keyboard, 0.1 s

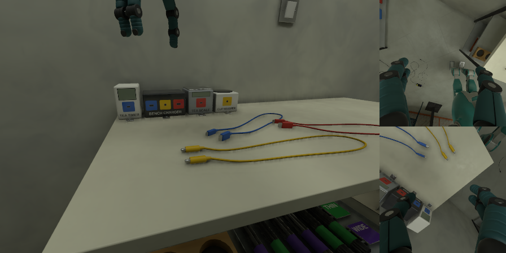R -62 -61 335, -1 100 -3, -43 -3 -90, 107, tips 0 -63 146, 12 60 147, -12 60 147. L -502 -182 84, 0 100 0, 83 0 56, 126, tips 0 75 145, 12 -74 147, -12 -74 147. Base. Head -34 20. Camera 154, 0 34 94, 100 0 0

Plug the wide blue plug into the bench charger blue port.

R> d5 f5 q3 x6 index 0 -1 0 middle 0 -1 0
